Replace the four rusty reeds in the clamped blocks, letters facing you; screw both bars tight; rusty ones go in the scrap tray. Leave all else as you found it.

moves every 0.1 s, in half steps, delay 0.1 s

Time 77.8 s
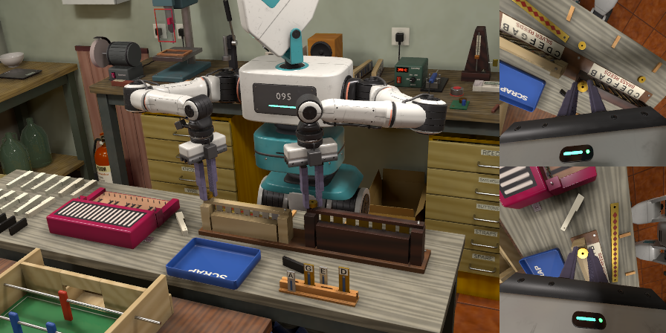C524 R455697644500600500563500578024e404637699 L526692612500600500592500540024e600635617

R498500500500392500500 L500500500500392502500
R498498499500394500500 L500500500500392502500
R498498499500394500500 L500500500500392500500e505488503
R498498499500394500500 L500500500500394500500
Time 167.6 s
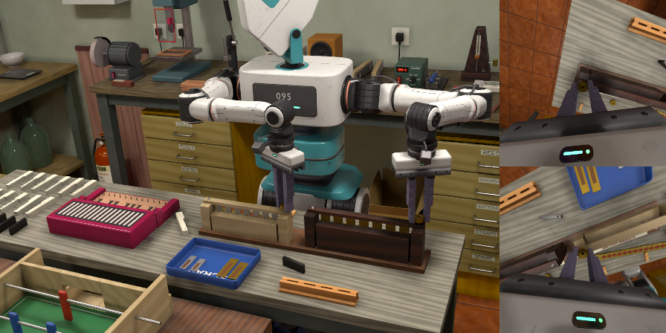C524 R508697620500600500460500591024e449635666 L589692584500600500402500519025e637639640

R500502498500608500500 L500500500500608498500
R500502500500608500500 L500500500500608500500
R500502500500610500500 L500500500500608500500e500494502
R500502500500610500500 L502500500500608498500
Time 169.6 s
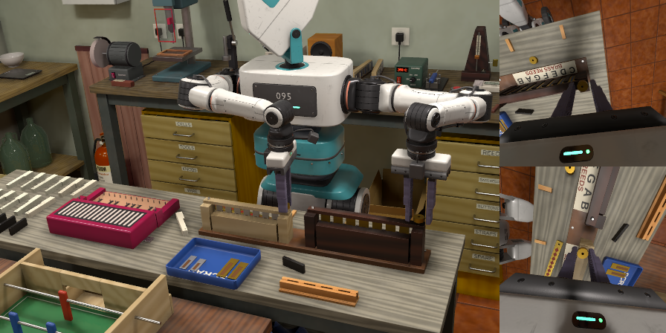C524 R508697620500600500465500406038e450627668 L588692584500600500595500470038e636640639

R500498500500412500500 L500502502500392500500
R500500500500394500500 L500500500498390500500
R500500500500392500500 L500500500500390502500
R500500500500392500500 L500500500500392502500
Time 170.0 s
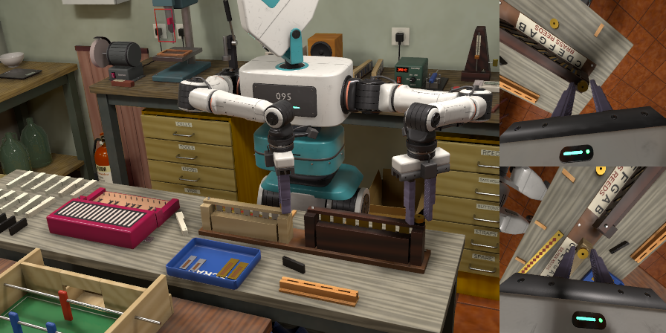C524 R508697620500600500528500404038e449629667 L588692584500600500587500550038e637640640

R500500500500390500500 L500500500500392500500
R500500500500390500500 L500500500500390500500e500494502
R500500500500392500500 L500500500500390502500
R500500500500392498500 L500500500500392502500
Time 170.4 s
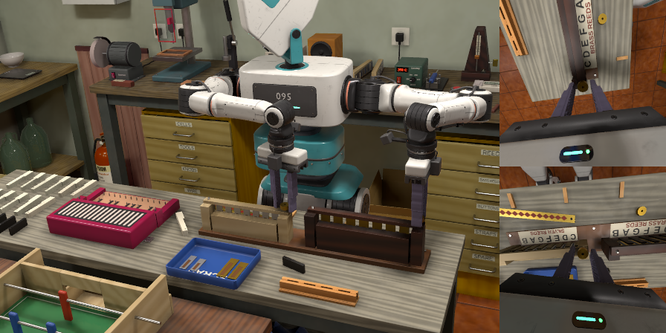C524 R508697620500600500590500457038e449631667 L588692584500600500521500598038e637639640

R500500500500390498500 L500502500500392500500
R500500500500390500500 L500500500500390500500
R500500500500392500500 L500500500500390500500
R502500500500392500500 L500500500500392500500
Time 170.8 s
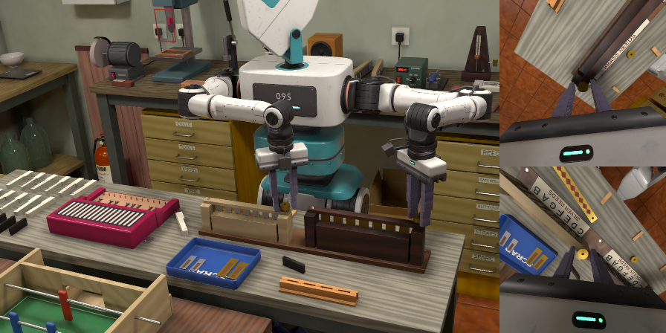C524 R508697620500600500593500538038e449633667 L588692584500600500442500581038e636640640

R500500500500390500500 L500500500500392500500e500494502
R500500500500390500500 L500500500500390500500
R500500500500392500500 L500498500498390500500
R500500500500392500500 L500500500500392500500
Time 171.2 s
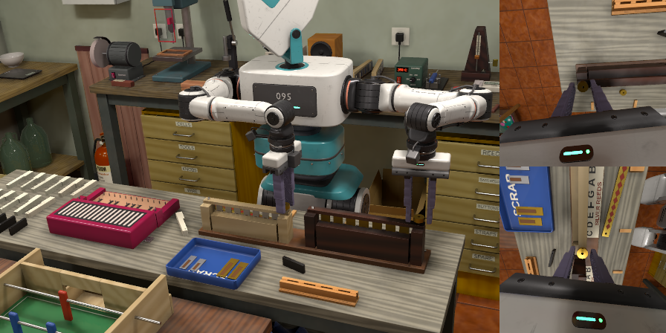C524 R508697620500600500534500594038e449635666 L588692584500600500401500511038e637639640

R500500500500390498500 L500500500500392500500
R500500498500390498500 L500500500500390500500
R500500498500392500500 L500500500500390500500e500494502
R500500500500392500500 L500500500500392502500
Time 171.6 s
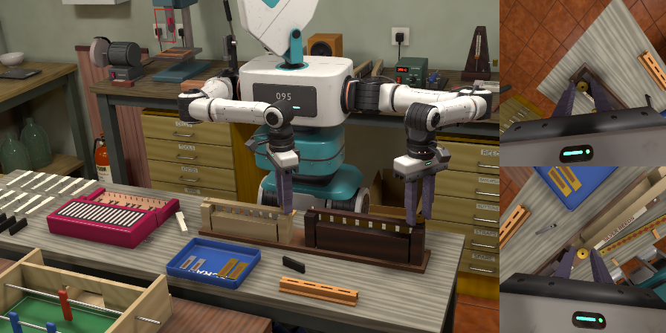C524 R508697620500600500453500589038e449636666 L588692584500600500425500434038e636639640

R500500502500390500500 L500500500499392502500
R498500500500390500500 L500502500500390500500
R500500500500392500500 L500500500500390500462
R500500500500392500500 L500500500500392500500
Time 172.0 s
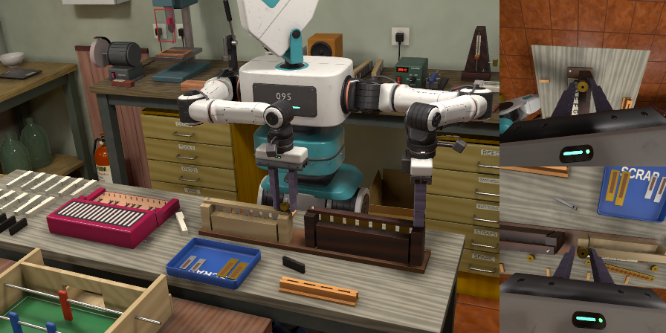C524 R508697620501600500403500525038e449637666 L588692584500600500498500400038e637639640

R500500500500392500462 L500500502500400500500
R500500500498392500500 L500500500500438500500
R500500500498398500500 L500500500500478500500
R500500500500436500500 L500500500
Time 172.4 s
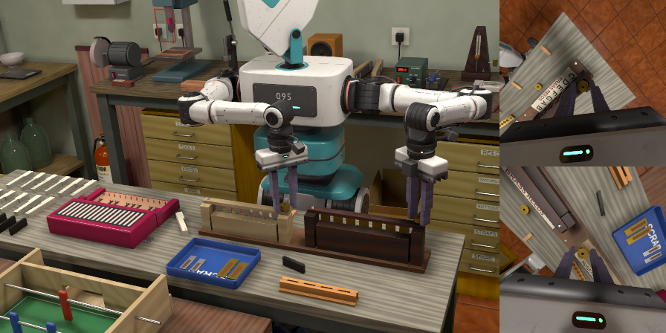C524 R508697620500600500416500446038e449638666 L588692584500600500554500416025e637640640

hold
hold
R500500500500500500500
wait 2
R500500500500546500500 L500500500500546500500e500492502
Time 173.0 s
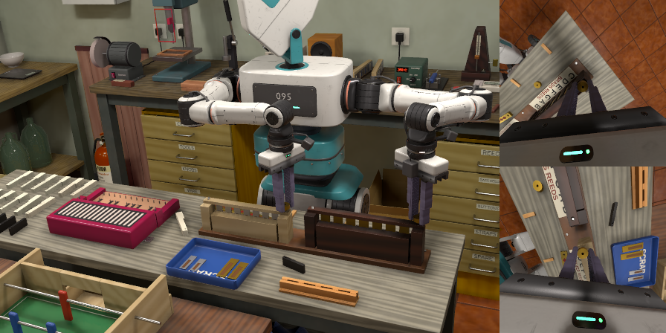C524 R508697620500600500427500431025e449638666 L588692584500600500554500416025e637640640

R500500500500592500500 L500500500500592500500
R500500500500608500500 L500500500500608500500
R500500500500608500500 L500500500500608500500
R500500500500608500500 L500500500500608500500
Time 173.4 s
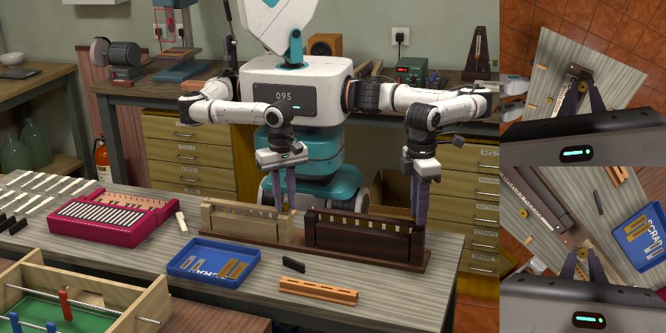C524 R508697620500600500400500490025e449637666 L588692584500600500492500400025e637639640

R500500500500608500500 L500500500500608498500
R500500500500608500500 L500500500500610498500
R500500500500610500500 L500500500500610498500
R500500500500610500500 L500500500500608500500e500496502
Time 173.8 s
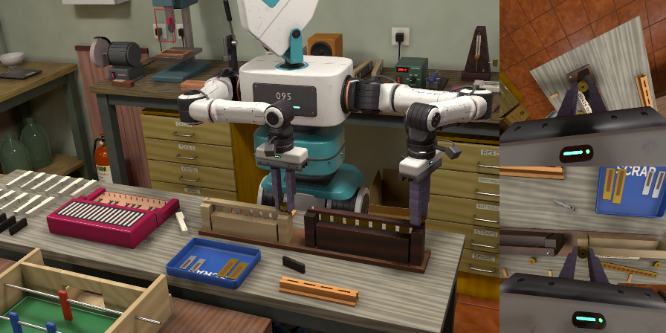C524 R508697620500600500425500567025e449636666 L588692584500600500421500439025e637640640

R500500500500608500500 L500500500500608500500
R500500500500608500500 L500500500500610498500
R500500500500608500500 L500500500500610498500
R500500500500610500500 L500500500500608498500
